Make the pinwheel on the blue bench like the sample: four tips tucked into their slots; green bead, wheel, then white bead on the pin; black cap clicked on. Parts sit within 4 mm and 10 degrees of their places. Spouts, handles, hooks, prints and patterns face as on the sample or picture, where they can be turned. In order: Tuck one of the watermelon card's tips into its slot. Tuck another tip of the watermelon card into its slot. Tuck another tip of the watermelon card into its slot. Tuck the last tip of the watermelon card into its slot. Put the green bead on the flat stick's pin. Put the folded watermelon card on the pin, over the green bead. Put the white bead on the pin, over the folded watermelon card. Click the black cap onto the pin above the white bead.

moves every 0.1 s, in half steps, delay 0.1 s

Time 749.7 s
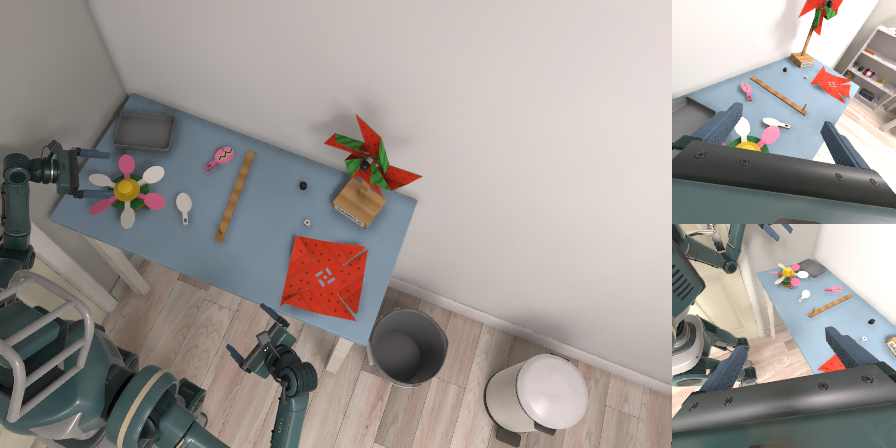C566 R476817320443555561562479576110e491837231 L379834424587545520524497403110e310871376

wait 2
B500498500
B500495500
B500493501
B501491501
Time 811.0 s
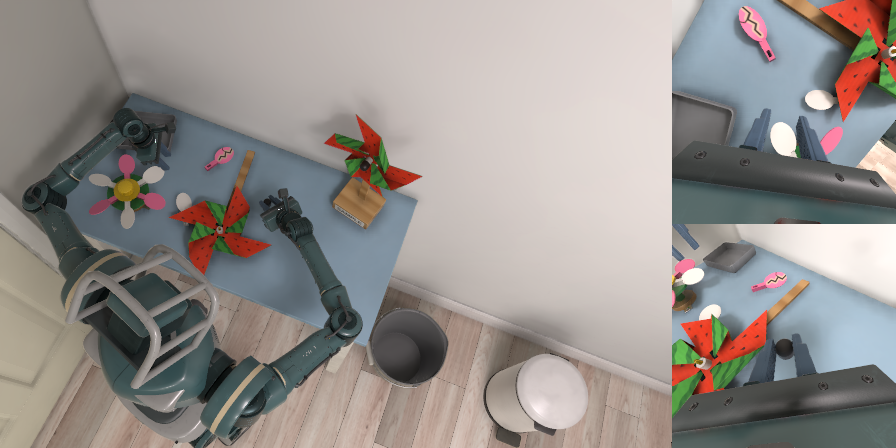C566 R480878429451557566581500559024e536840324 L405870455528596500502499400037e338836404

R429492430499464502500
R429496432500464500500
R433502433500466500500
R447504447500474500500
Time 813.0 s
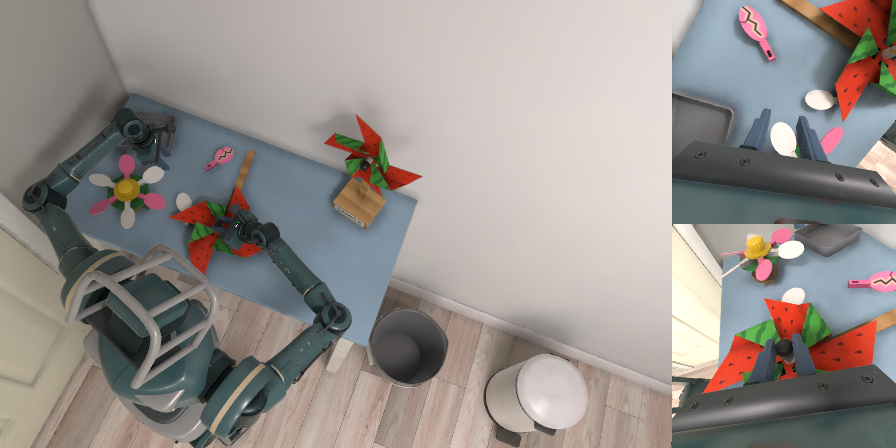C566 R446880411429558540549501587024e529846329 L405870455528596500502499400037e338836404

R500516500
R501510498
hold
hold
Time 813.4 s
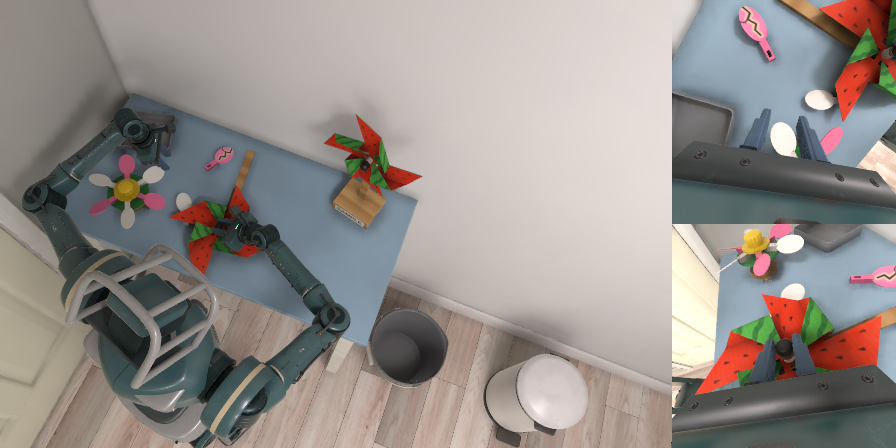C566 R446883411429558540549501587024e528848329 L405870455528596500502499400037e338836404

hold
R500504500
R500510500
R498514499
R500512500
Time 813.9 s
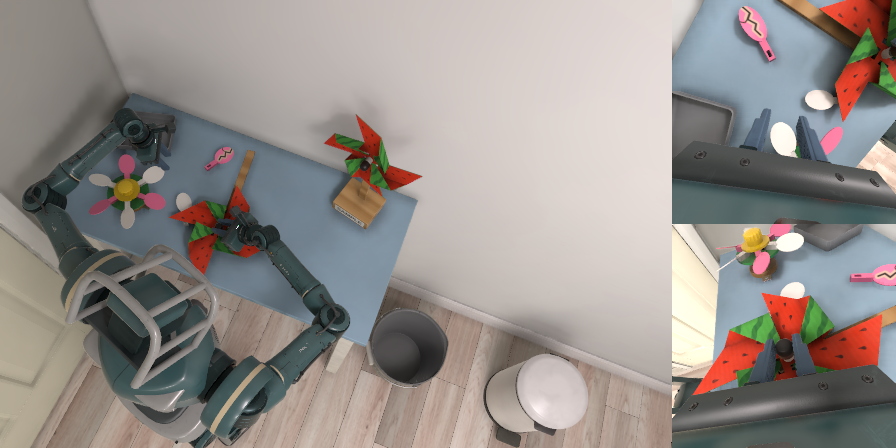C566 R446884411429558540549501587024e528848328 L405870455528596500502499400037e338836404

R503516499
R503520499
R503526499
R503532499
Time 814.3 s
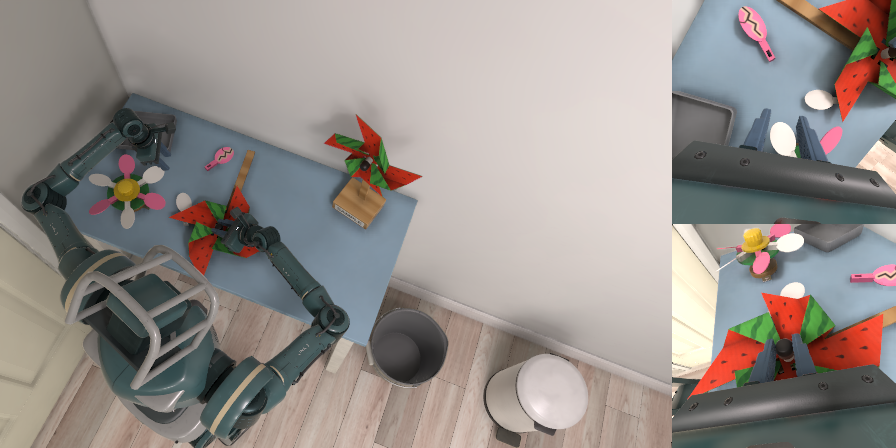C566 R446884411428556541549500587024e528849328 L405870455528596500502499400037e338836404

R503536497
R505542498
hold
hold
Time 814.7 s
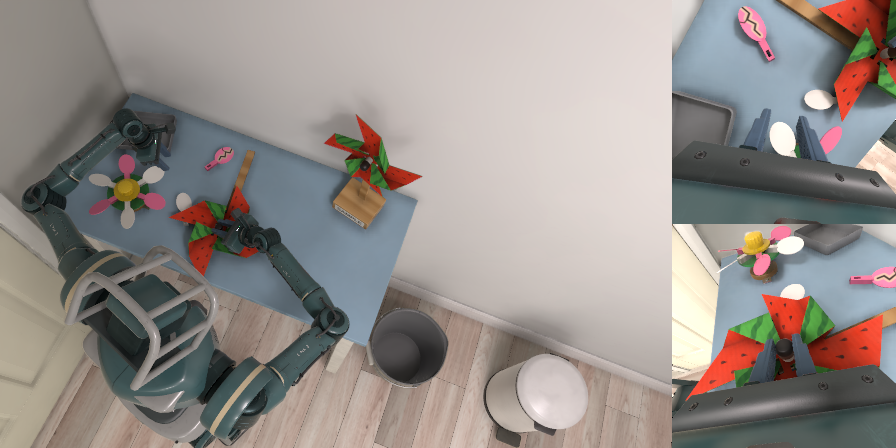C566 R446885411427555541549500587024e528850327 L405870455528596500502499400037e338836404

hold
R505546498
R505548498
R505550498
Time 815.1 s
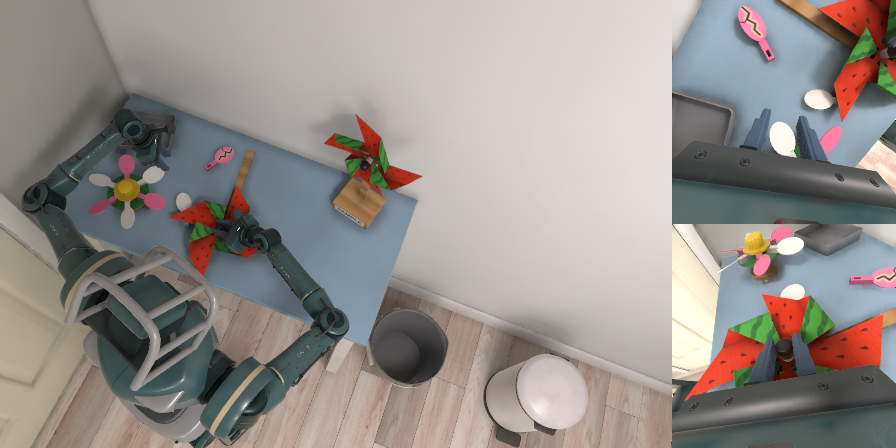C566 R446885411427554542549500587024e528851327 L405870455528596500502499400037e338836404

R506550496
hold
hold
R501524496
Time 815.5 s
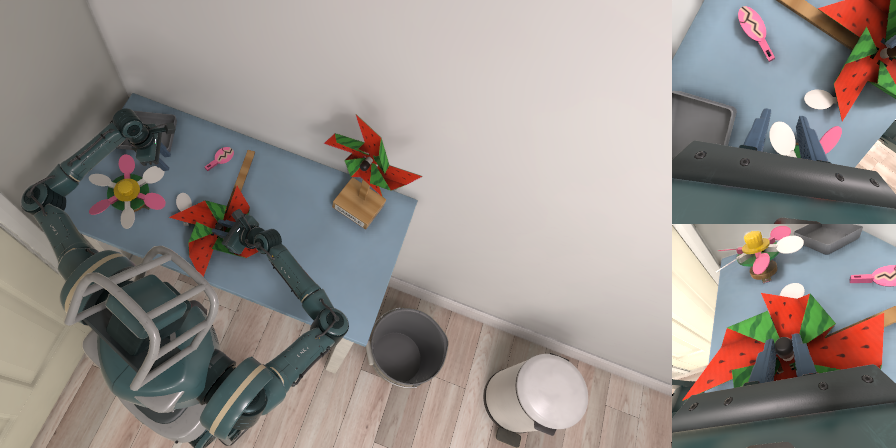C566 R446886411427554542549500587024e528852327 L405870455528596500502499400037e338836404

R498504499
R498498499
R501494498
hold
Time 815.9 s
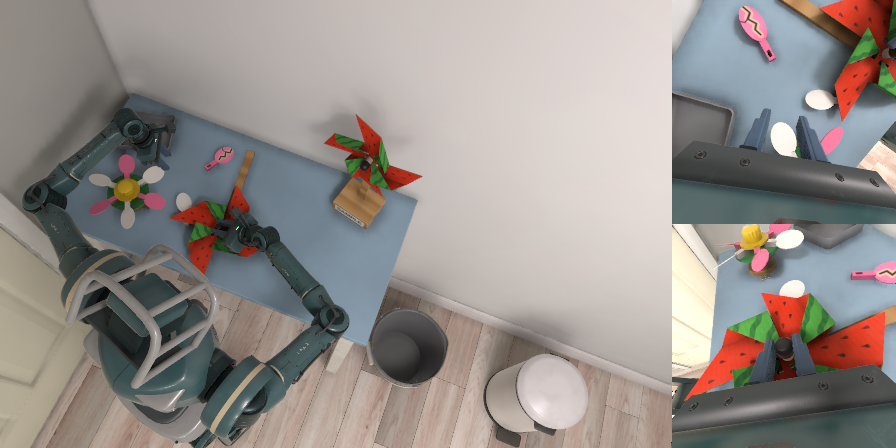C566 R446885411429557540549500587024e528849328 L405870455528596500502499400037e338837404

hold
R499498502
hold
R500500500
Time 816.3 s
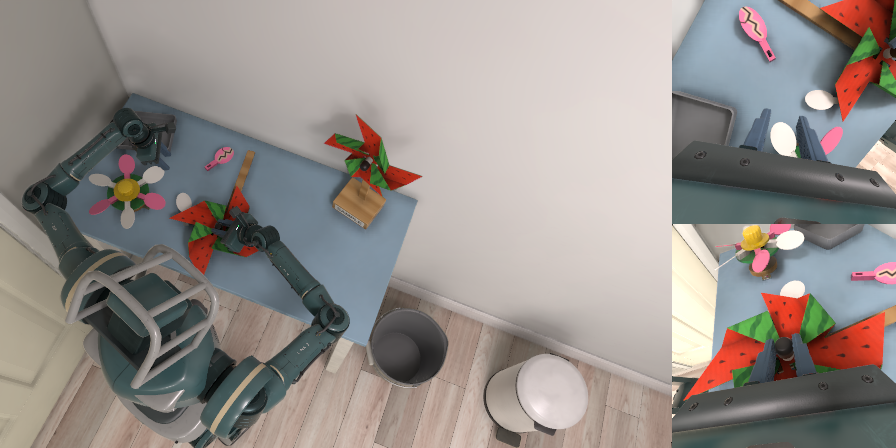C566 R446885411429558540549501587024e528849328 L405870455528596500502499400037e338836404

hold
hold
R500502500
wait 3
R500504500
R501506498500500500522
hold
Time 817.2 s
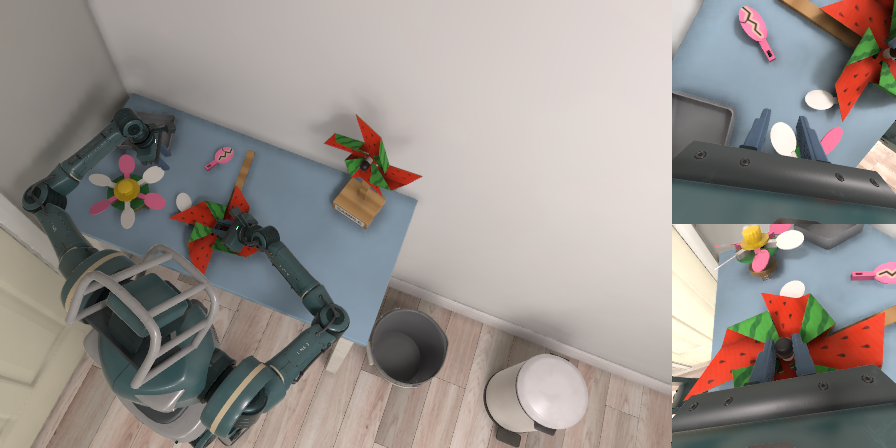C566 R446885411429558540549501587024e528849328 L405870455528596500502499400037e338836404

R500502500
hold
hold
hold
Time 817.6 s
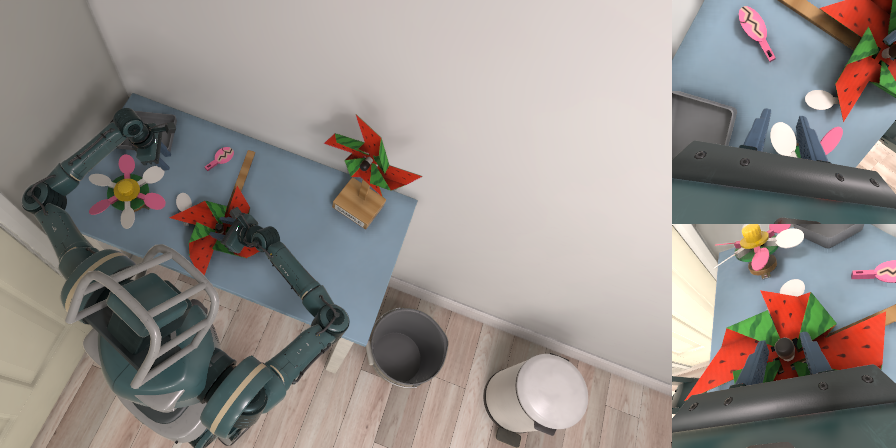C566 R446886411429558540549501587046e528849328 L405870455528596500502499400037e338836404

R501496498
R510476491
R521450482500500500524e530466487
R525434466
R522430451
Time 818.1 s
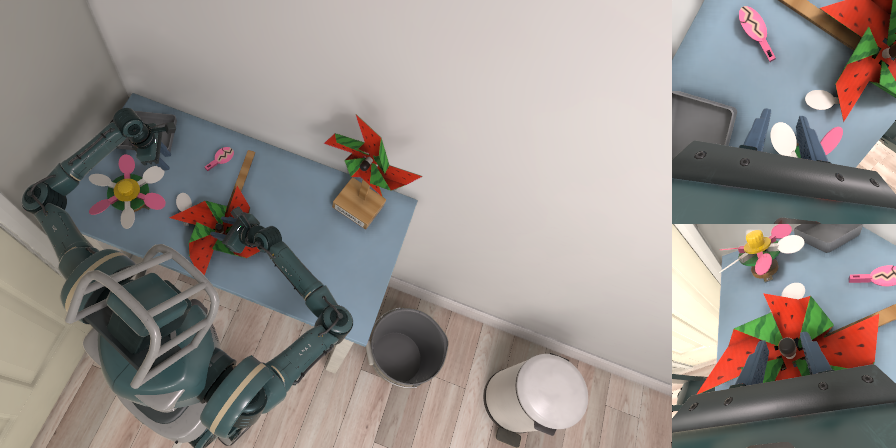C566 R448880409429558540549500587046e531846327 L405870455528596500502499400037e338836404

R520426444
R518426443
R511448457
R506472477
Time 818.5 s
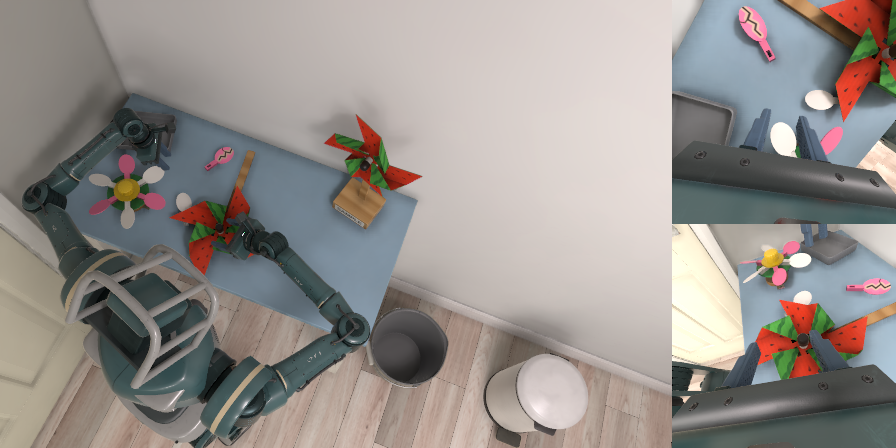C566 R452864397429557540549500587070e541836319 L405870455528596500502499400037e338836404

R501488492
hold
hold
hold
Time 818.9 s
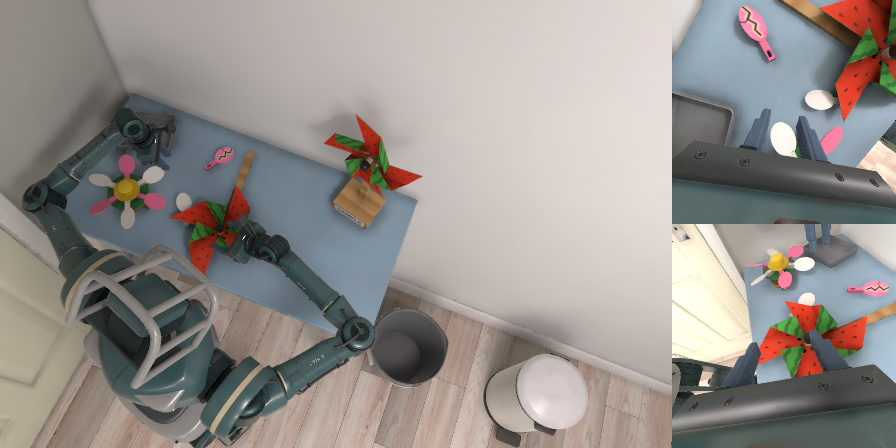C566 R453860393429557540549501587070e542834317 L405870455528596500502499400037e338836404

hold
hold
hold
hold
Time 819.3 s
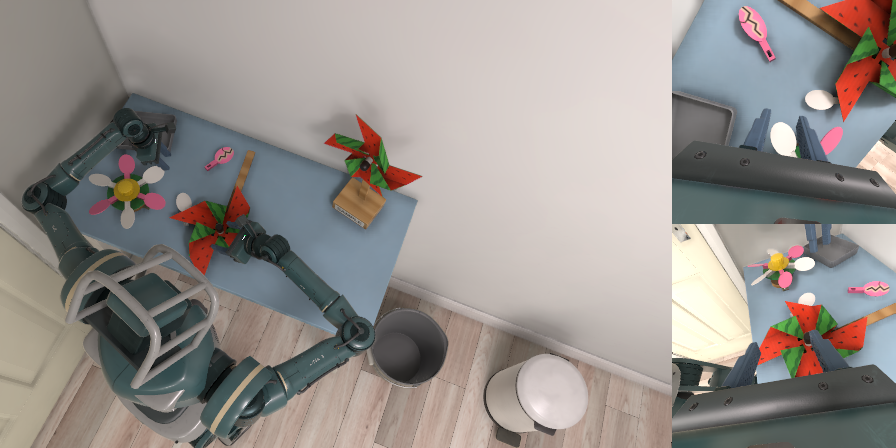C566 R453860393428557540549501587070e542834317 L405870455528596500502499400037e338836404

hold
hold
hold
hold
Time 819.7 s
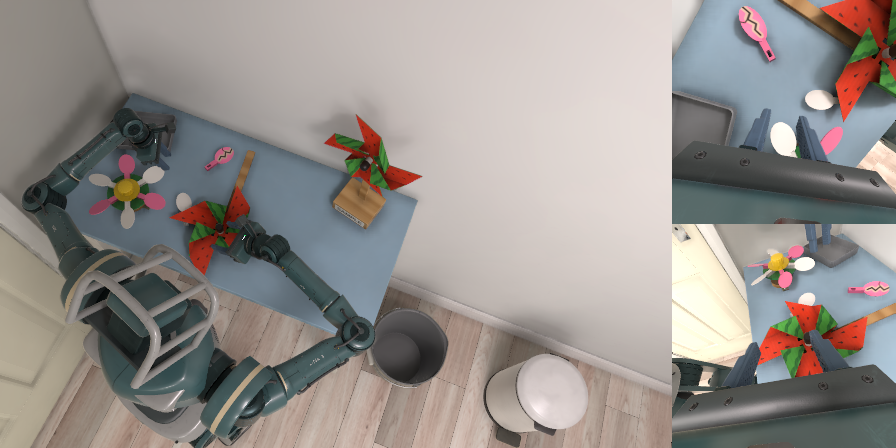C566 R453860393428557540549501587070e542834317 L405870455528596500502499400037e338836404

done
